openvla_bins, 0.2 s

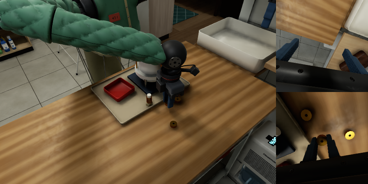R 113 37 762, 5 72 69, 39 62 -68, 23. L 422 -231 625, 5 72 69, 74 -49 46, 110. Camera 604, -5 -73 -69

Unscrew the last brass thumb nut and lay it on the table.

128 140 139 130 155 155 30 128 128 128 128 128 128 255
